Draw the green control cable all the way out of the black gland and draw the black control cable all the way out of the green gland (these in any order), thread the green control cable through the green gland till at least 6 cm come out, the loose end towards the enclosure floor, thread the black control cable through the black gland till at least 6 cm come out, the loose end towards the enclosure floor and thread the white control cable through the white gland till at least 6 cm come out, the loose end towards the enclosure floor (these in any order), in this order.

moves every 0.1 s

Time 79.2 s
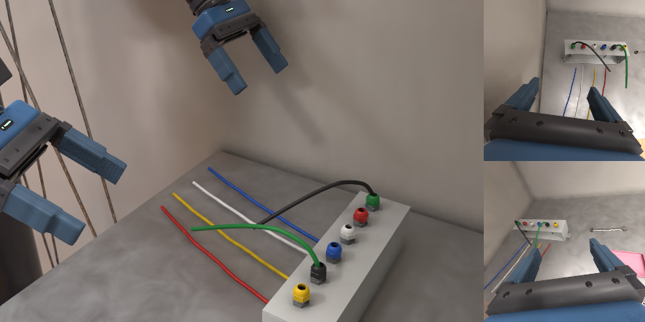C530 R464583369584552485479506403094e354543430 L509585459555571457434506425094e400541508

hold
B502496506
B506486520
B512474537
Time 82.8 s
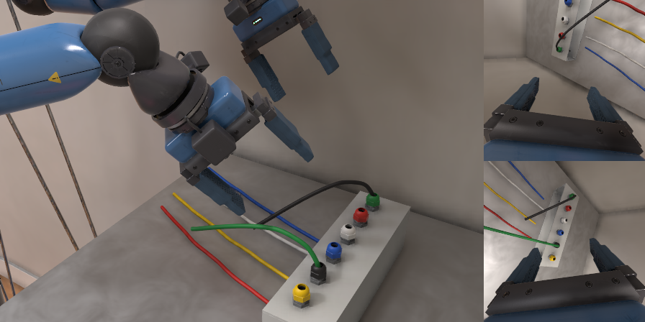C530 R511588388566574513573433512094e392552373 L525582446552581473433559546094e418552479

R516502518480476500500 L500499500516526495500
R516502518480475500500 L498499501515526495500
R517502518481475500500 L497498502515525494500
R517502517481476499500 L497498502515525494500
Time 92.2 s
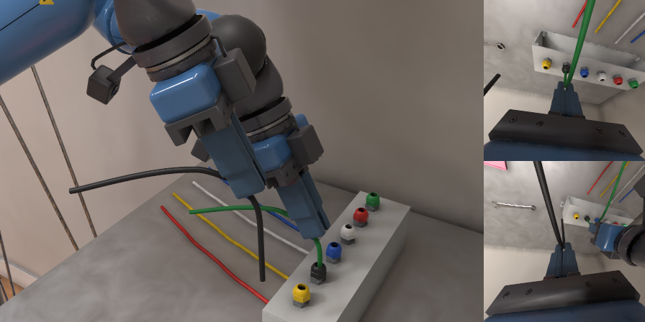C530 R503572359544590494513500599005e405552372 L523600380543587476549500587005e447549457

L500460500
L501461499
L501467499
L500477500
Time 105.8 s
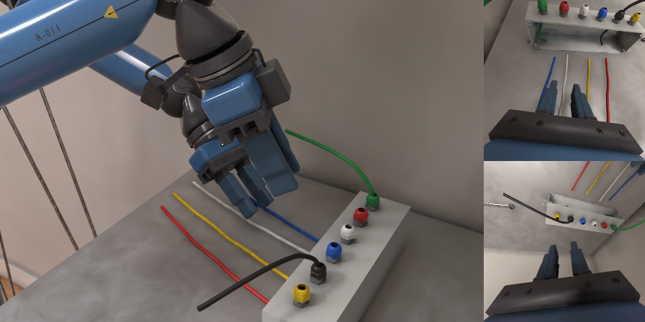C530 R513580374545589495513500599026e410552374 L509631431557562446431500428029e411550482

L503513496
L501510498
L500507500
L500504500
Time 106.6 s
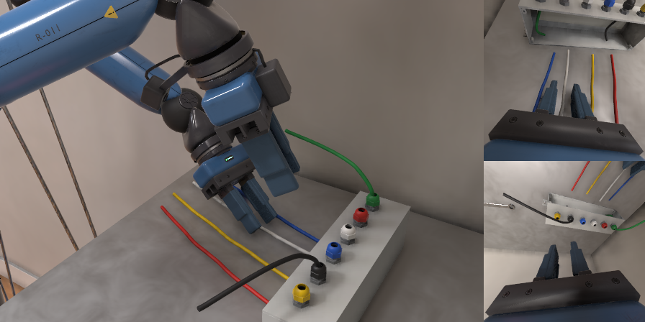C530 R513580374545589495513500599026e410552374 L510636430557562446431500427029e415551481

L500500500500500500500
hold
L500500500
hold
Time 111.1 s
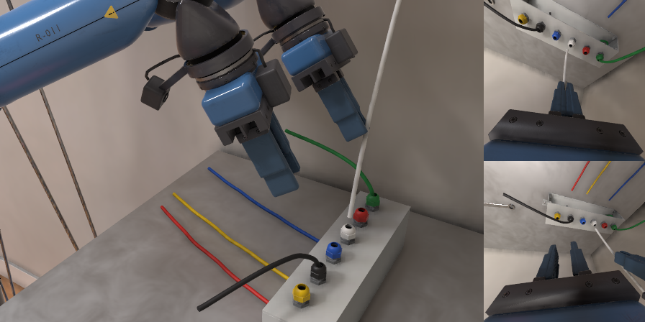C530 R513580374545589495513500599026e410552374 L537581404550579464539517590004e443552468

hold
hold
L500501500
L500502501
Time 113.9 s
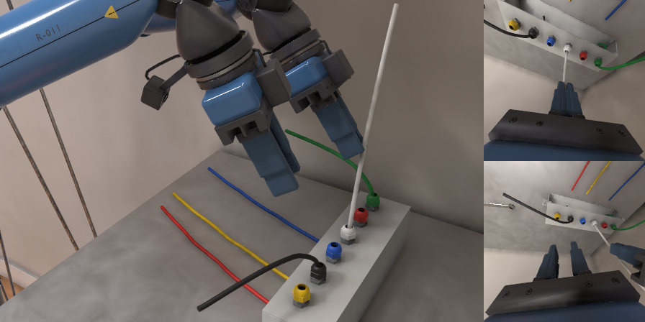C530 R513580374545589495513500599026e410552374 L537588404552579467540512591004e442552469

L494512491510500495500
L495518491509500495500
L496524493507500496500
L497528496
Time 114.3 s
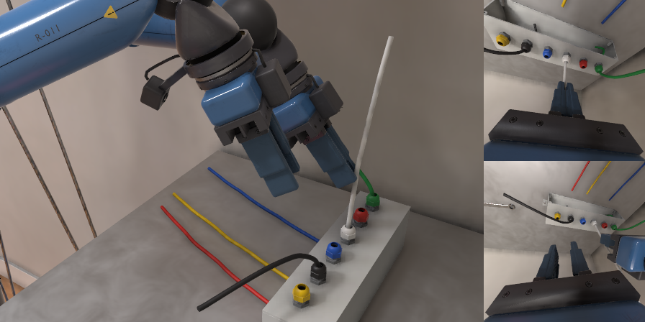C530 R513580374545589495513500599026e410552374 L535598400557579476541498591004e442552467

L499529499501500499500
L500527501
L499523500
L499517500
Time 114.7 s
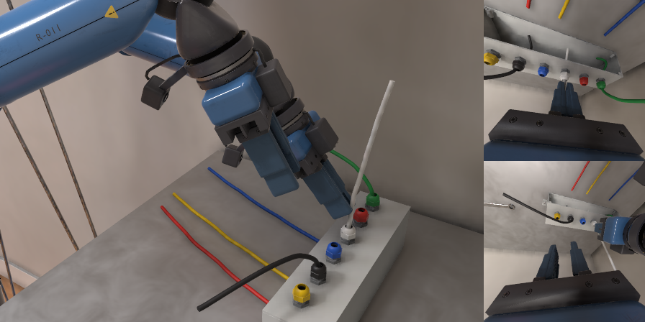C530 R513580374545589495513500599026e410552374 L535609400557579477540497591004e442551466

L500512500
L499511501
L498514502
L498515502
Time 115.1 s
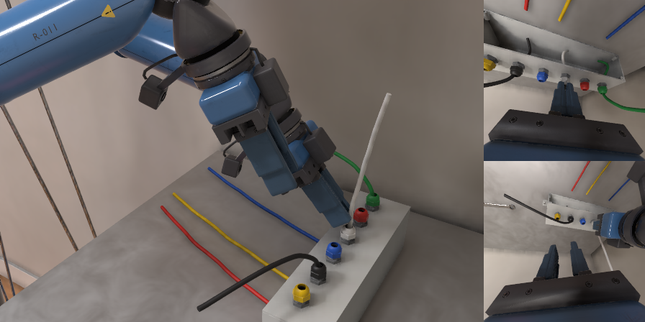C530 R512580374546589495513500599026e410552374 L535612400559578476540497591004e442551466

L500511501
hold
hold
hold
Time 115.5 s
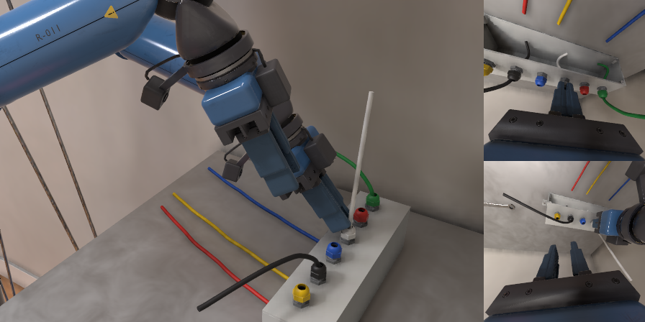C530 R513580374545589495513500599026e410552374 L535613400558578477540498591004e443551466

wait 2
L500502500500500501510
L500502500500500501508
hold
R500500500
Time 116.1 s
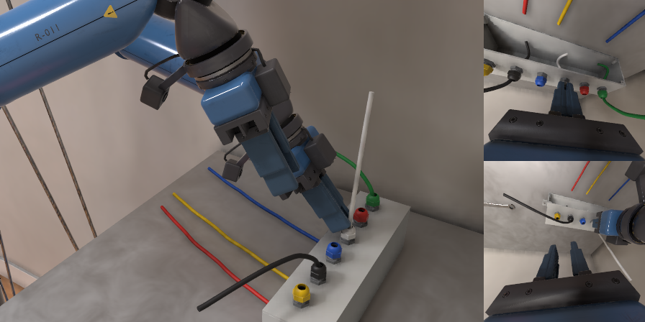C530 R512580374546589495513500599026e410552374 L535614400558578477540498591007e443551466

hold
hold
L500500500500500500512
hold
hold
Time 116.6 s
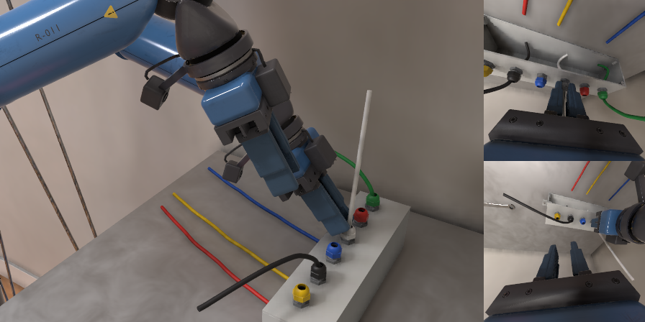C530 R513580374545589495513500599026e410552374 L535614400557579477540498591012e443551466

hold
hold
hold
L499499500
L497496501
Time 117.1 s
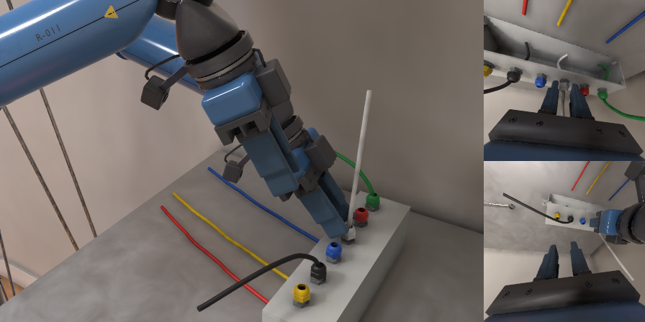C530 R513580374545589495513500599026e410552374 L535614400557579477540498591024e443551466

L494491503
L489484505
L484478506
L480473508
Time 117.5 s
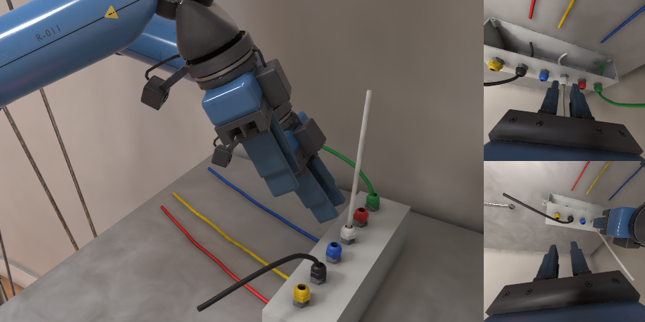C530 R513580374545589495513500599026e410552374 L530608402557579477540498591024e438552470

L478470509
L479471509
L483475507
L488483505
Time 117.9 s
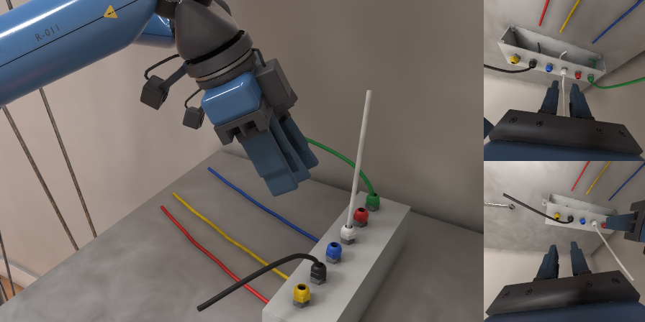C530 R512580374545589495513500599026e410552374 L521595405557578476541498591024e431553476

L493490503
L497495501
hold
hold
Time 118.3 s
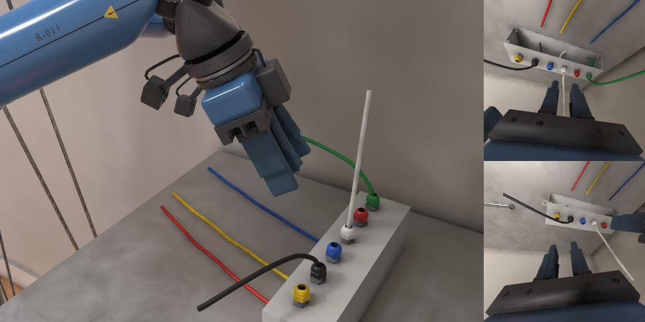C530 R513580374545589495513500599026e410552374 L519592406557579477540498591024e430553477

hold
hold
hold
hold
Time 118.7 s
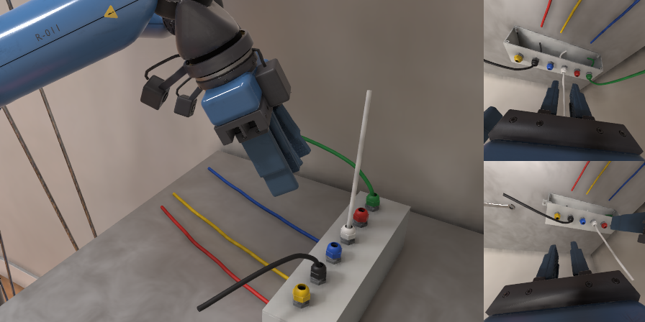C530 R513580374545589495513500599026e410552374 L519592406557579477540498591024e430553477

hold
hold
hold
hold
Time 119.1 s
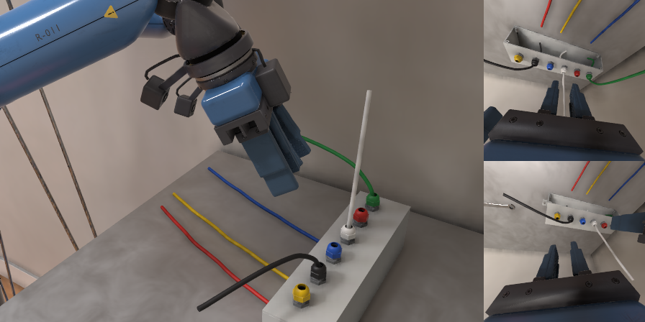C530 R513580374545589495513500599026e410552374 L519592406557579477540498591024e430553477

done
